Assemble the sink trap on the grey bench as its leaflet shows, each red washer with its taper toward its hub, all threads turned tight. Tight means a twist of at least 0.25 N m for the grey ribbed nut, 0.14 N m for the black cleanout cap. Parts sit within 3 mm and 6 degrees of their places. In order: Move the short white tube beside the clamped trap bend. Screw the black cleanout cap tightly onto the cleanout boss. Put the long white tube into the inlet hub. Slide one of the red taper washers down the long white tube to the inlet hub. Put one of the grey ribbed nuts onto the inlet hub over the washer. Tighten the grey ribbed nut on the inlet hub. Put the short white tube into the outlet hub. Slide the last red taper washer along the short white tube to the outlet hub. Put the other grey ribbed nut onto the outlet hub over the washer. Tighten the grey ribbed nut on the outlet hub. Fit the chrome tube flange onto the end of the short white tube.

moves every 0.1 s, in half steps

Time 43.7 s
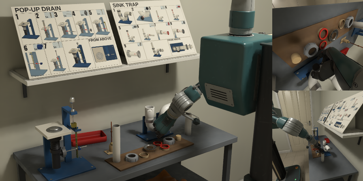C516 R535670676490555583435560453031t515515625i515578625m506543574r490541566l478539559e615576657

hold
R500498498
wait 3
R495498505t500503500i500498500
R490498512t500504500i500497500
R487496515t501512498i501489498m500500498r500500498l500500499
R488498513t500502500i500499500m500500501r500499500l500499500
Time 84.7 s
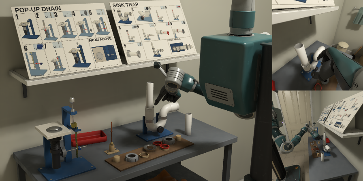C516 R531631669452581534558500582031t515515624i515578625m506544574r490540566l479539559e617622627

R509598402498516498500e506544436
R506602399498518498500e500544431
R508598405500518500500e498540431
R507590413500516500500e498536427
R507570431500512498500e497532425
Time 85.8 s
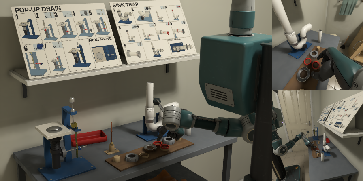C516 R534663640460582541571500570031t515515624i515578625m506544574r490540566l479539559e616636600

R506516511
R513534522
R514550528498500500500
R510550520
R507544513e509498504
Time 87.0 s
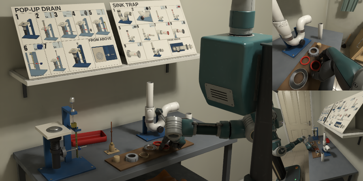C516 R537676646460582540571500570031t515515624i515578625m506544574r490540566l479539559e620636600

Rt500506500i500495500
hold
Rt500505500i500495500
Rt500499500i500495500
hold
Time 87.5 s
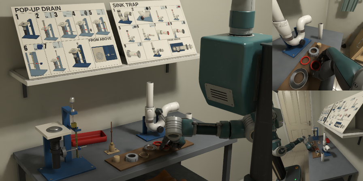C516 R536676646460582540571500570024t515519625i515573625m506544574r490540566l479539559e620636600

Rt500503500i500499500
Rt500506499i500499499m500500499r500500498l500500499
Ri500498499m500500498l500500498
Rm500500497r500500497
Rr500501498
Rt501504500m500500498l501500499
hold
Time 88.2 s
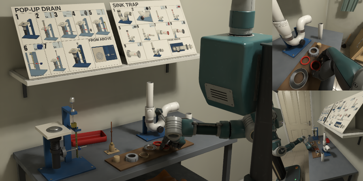C516 R536676646460582540571500570024t515520624i515572625m506544571r490541563l479539557e620636600

hold
R500498498
R499496496
R499494496
R500492498
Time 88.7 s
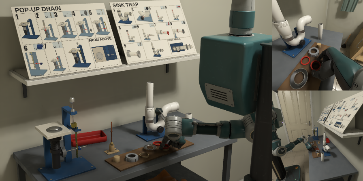C516 R536676646460582540571500570023t515520625i515572625m506544570r490541563l479539557e620636600

R500484498
R500470500
R499440504
R496410513500496500500e496490529
R494386530500492500500e491482547
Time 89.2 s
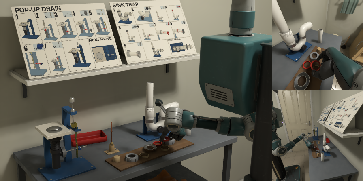C516 R536664647459582540571501571023t515520625i515573625m506544570r490541563l479539557e619635603

R491372547502490500500e483476560
R489366557502490500500e476472564
R485366560500488500500e469468567
R486368564500486500500t499504499r500500499e467462570
R487372566502486500500e465456570
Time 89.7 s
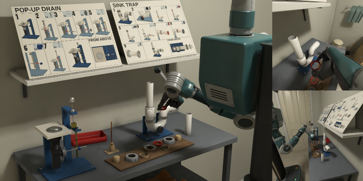C516 R533631661456582536563501578023t515520625i515573625m506544570r490541562l479539557e613628619

R486380564502486500500e466452566
R487392558502488500500e469452559
R490418543500490502500
R493448528500494502500
R496474513500496500500
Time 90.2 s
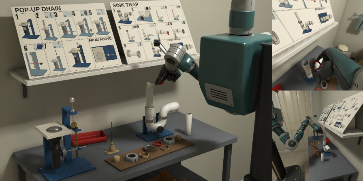C516 R531608674452582531555501583023t514520624i515573625m506544570r490541562l479539556e606618631

hold
hold
hold
hold
R478502511
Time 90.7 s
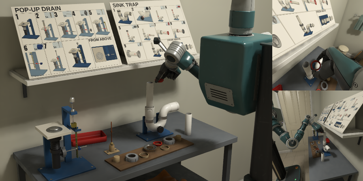C516 R530606675452582531555501584023t514520624i515573625m506544570r490541562l479539556e606617632

R454502523502500500500
R444502527
R453502522
R476504511
R492504502
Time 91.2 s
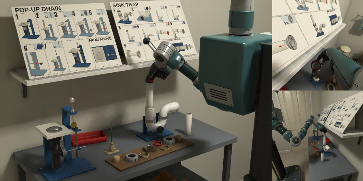C516 R520608681452582531555500584023t514520624i515573625m506544570r490541562l479539556e597615633

R501508496
R501508496
R500510498e509500502
R500512498
R500516498
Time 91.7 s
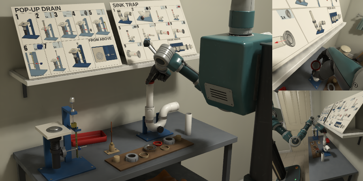C516 R520610681452582532555500584023t514520624i515573625m506544570r490541562l479539556e599616633

R499520496t501503500
R499532496
R501548496
R501564496
R499572496e525520481
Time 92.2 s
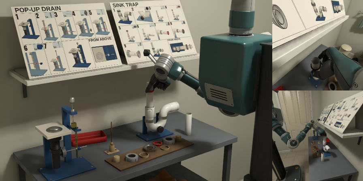C516 R520622681452582531555500584023t515520624i515573625m506544570r490541562l479539556e602619629

R499576496e523520481
R500574498e521518482
R502566498e517516482
R502552498e513512485
R501536496e508508490
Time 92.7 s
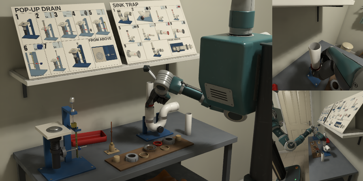C516 R520638681452582532555500584023t515520625i515573625m506544570r490541562l479539556e607624624

R499526496
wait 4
Rt500501500i500499500
Rt500499500i500501500
Rt500498500i500502500
Rt500498500i500502500
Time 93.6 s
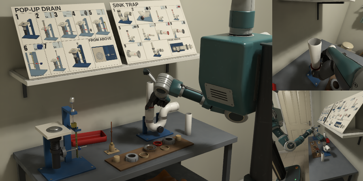C516 R520641681452582532555500584025t515519625i515574625m506544570r490541562l479539556e607624624

Rt500497500i500502500
Rt500496500i500503500
Rm500500501r500500501l500500501
Rm500500503r500500502l500500502
hold
Rm500500503r500500502l500500502
Rr500500502
hold
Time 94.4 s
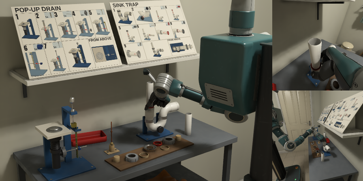C516 R520641681452582532555500584031t515515625i515578625m506544574r490541565l479539559e607624623

hold
R503498495i500501501
R521496484
R541494471500498500500t500498500i500503500
R554500465500484502500t500492500i500508500
R555508467500466502500t500491500i500509500e604492502
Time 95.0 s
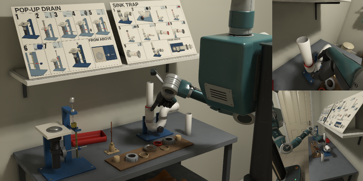C516 R527641677451582530552500586035t515513625i515582626m506544574r490541566l479539559e616626622

R544518475500448500500e621474513
R533522481500436500500e620456521
R524524485500430500500e613442524
R522526487500428500500e600432529
R520526488500428500500e584422534
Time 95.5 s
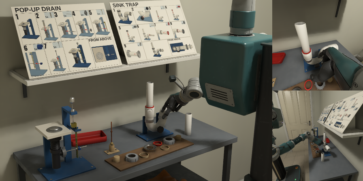C516 R536647671443582497495500600046t515506625i515588626m506544574r490541566l479539559e644615627

R520528488500428502500e567416540
R518524488500432502500
R518524488500434502500
R515520491500442502500
R513518495500452502500
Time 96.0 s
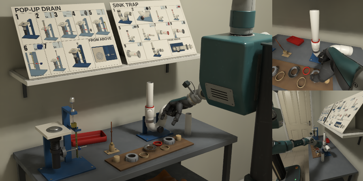C516 R541654667453582467443500582046t515506625i515588626m506544574r490541566l479539559e654595637

R511516496500458500500
R515520493500460500500
R522528486500458500500
R526536478500458500500
R522530479500466502500
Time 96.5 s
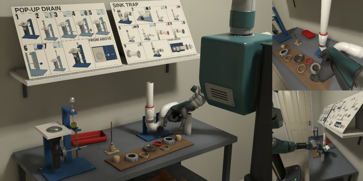C516 R546661664467582453418500557046t515506625i515588626m506544574r490541566l479539559e651592641

R515520485500476502500e493516495
R508510490
hold
hold
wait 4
R499496496
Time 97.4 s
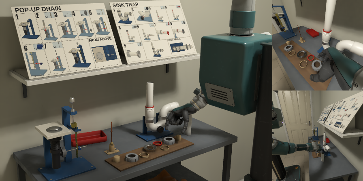C516 R548663663470582451414500551046t515506625i515588626m506544574r490541566l479539559e651594640

hold
hold
hold
R483516505500498500500
R468534513
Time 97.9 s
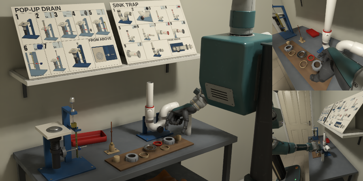C516 R547664663471582451414500551046t515506625i515588626m506544574r490541566l479539559e650594640

R465548511
R477548507502500498500
R490544502
R498536498
R502522498
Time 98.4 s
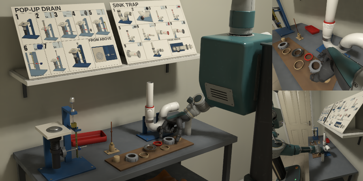C516 R542674666472582450413500550046t515506625i515588626m506544574r490541566l479539559e641603639

hold
hold
R500500498500500500500t500502500i500499500
Rt500504500i500497500
Rt500504500
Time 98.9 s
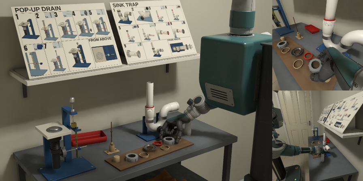C516 R542676666471582450413500550042t515508625i515586626m506544574r490541566l479539559e640604639

Rt500504500i500497500
Rt500503500i500496500
Rt500503500
Rt500503500i500496500
Rt500503500i500496500
Rt500503500i500496500
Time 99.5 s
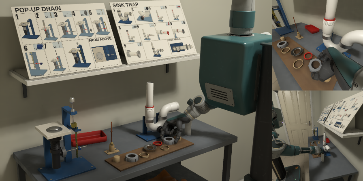C516 R542676666471582450413500550035t515513625i515581626m506544574r490541566l479539559e640604639

Rt500503500i500495500
Rt500504500i500495500
Rt500503500
Rt501509499i501491499m500500498r500500498l500500498
Rt501514498i502486498m500500497r500500497l501500497
Rt501514498i502486497m500500497
Rt501516498i501484497m500500497r500500497l501501497
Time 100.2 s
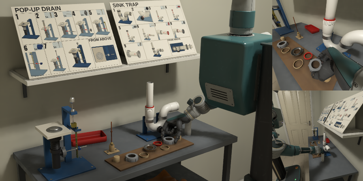C516 R542676666472582450413500550030t515515624i515577625m506544571r490540563l479539557e640604639

Ri501484497m500500497r500500497
Rm500500497l500500498
Rm500500497r500500497l500500498
hold
Rm500500497r500501497l500501498
hold
Rm500500497l500501498
hold
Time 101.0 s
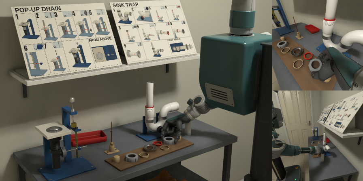C516 R542676666471582450413500550030t515515625i515577625m506544564r490541557l478541552e640604639

R499486496t501514498i502487498m500501498r500501499l500501499
R499468496t501513498i502488498
R503440495500506500500t501511499i501489499
R506414489500520500500i501490499r499501499e551436518
R509410484500530500500t501510499
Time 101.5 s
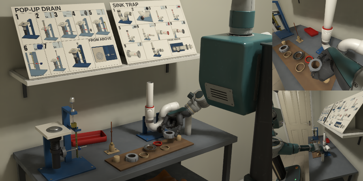C516 R542668665470582451415500553031t515515625i515577626m506545563r490542556l478542551e646596641

R510430478500532500500i501490499
R508450478500532500500t500509499e538458498
R506456478498532500500i500491499m500500501e535474491
R506454478498536500500r500500501e535488483
R505444483498542500500t501509499
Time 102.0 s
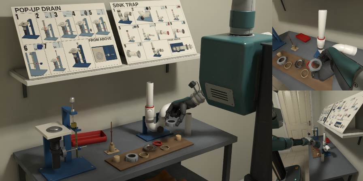C516 R544653661458582462433500574031t515515625i515577626m506545563r490543556l478542551e657586641

R502436487500546500500l501499501
R496428493500552500500
R490418500500562500500m500500501
R484408509500570500500
R477406517500572500500e436550515
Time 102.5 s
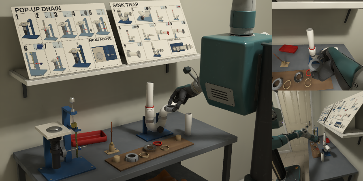C516 R543633661444582488479500598031t515515625i514577626m506545564r490543557l479541552e658592636

R472410524500572498500e403556525
R465414529500572498500e371556530
R462420532500570498500e354546527
R463430530500562498500e356526525
R468444525500550498500e377508518
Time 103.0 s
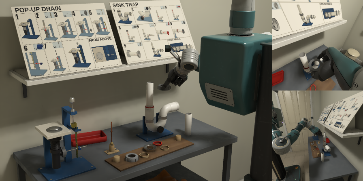C516 R535612670446581522538501592031t515515625i514577626m506545564r490543557l479541552e628604642

R477462517500536498500e413498513
R484476511500522498500
Rt499508499
R498496498502502498500
hold
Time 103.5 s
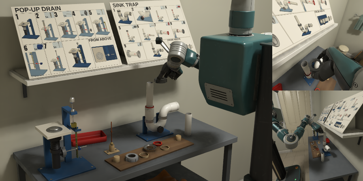C516 R532606674451582531554501584031t515515624i514577626m506545564r490543557l479541552e616603644

hold
R497500496500500500500
hold
R494498499t502512498i502488498
R481500508t502516497i502484497
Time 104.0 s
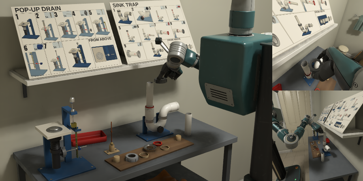C516 R532606674452582531555500584031t514515624i515577626m506545564r490543557l479541552e615603644

R465500517m500500499
R452502526t501516498r500500499l500501499
R449500529
R460500522500502502500
R474500513
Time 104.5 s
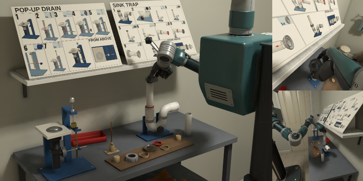C516 R521607680452582531555500584031t515515624i515577625m506545563r490542556l478542551e606603645

R488506502
R498512498
R501518496
R502518498e510502500
R499518496
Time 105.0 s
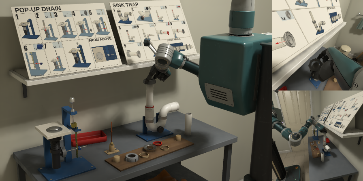C516 R520610681452582531555501583031t515515624i515577625m506545563r490542556l478542551e606604644

R500518498
R499518496
R499518496
R499520496
R500520498500496500500
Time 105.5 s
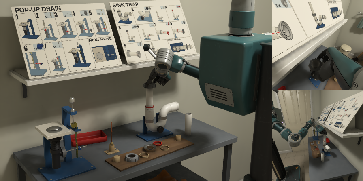C516 R520615681452582531555501583031t515515624i515577625m506545563r490542556l478542551e607605643

R500516498500490500500
R502516500500480500500
R502524500500462500500
R502534502500448500500e580490504
R502542502500438502500e589482505
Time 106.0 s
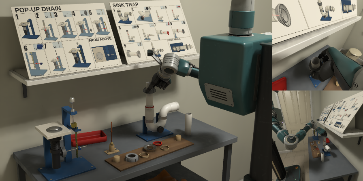C516 R520621681446582519533501594031t515515624i515577625m506545563r490542556l478542551e618605643

R500546502500432502500e587476505
R498550502500430500500e575472506
R496548503500430500500e556468507
R496544501500434502500e541466510
R498538500500444502500
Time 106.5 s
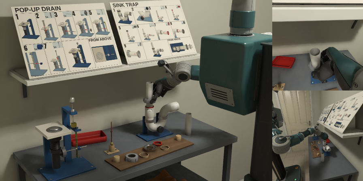C516 R520633682444582489481501598030t514516624i515577625m506545563r490542556l478542551e634598645

R498530500500462502500
R498524498500480502500
R499522496500492502500
R499518494500504500500
R498512492500520500500
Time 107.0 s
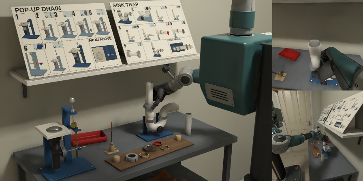C516 R520640682448582476458500591030t514516624i515578625m506545563r490542556l478542551e635597645

R500506490500534498500
R500506490500542498500
R498504490500544500500t503514498m500500499r500501500
R500504490500544500500
R498504492500538500500
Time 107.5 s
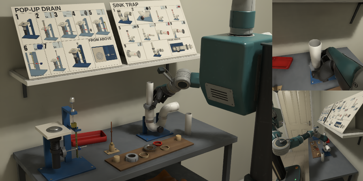C516 R520640682442582494490500600030t515517624i515578625m506545563r490543556l478542551e632605640

R498502492500524500500
hold
hold
R500498498500500500500
hold
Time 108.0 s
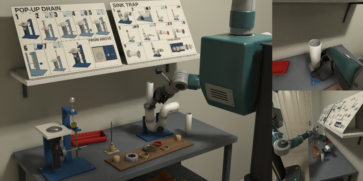C516 R520640682442581500500500600030t515517624i515578625m506545562r490543556l478542551e630608639

hold
hold
R500498498500500500500
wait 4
R499500496t501508499i501491499
R499502494t500501500i500499500
R497504495500502498500t500499500i500501500
Rt500498500i500501500
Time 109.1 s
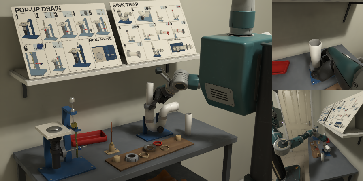C516 R520640682442582500500500600032t515515624i515580625m506545562r490543556l478542551e630608639

Rt500498500i500501500
Rt500497500i500502500
Rt500492500i500507500m500499504r500499502l500499501
Rt500490500i500510500m500498507r500498506l501498505
Ri500506500m500498508r500499504l500498504
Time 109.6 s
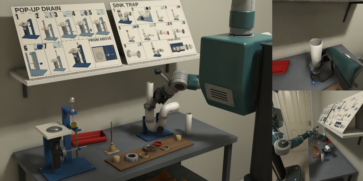C516 R520641682443582500501500600045t514506624i515589625m506543568r490541560l478540554e629608639

Rm500500506r500497504l501498504
Rt501499500m500501505r500498504l501498503
Rl501499503
hold
Rr500501502l500500501
Rl500500501
hold
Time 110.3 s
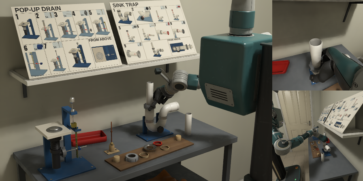C516 R520641682443582500501500600048t515504624i515589625m506544574r490540565l479538558e629608639

R506498489l500501501
R517494472
R526492458
R534494455
R529496449
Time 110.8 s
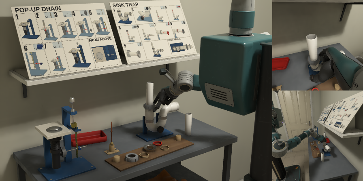C516 R526640675443582501501500600050t515504624i514595625m506544574r490540566l479539559e635608637

R515496444i502492501
R494498440i502492501e500508492
R473498444i502491501
R477498456i503491501
R518500480
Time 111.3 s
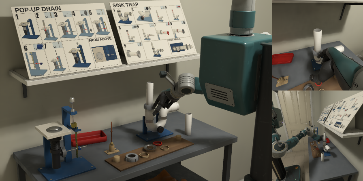C516 R524640664443582501501500600046t515504624i515587625m506544574r490540566l479539559e634611635

R549502519i501500500
R543502571i499504500
R498500594
R445500580e442496526
R428498539
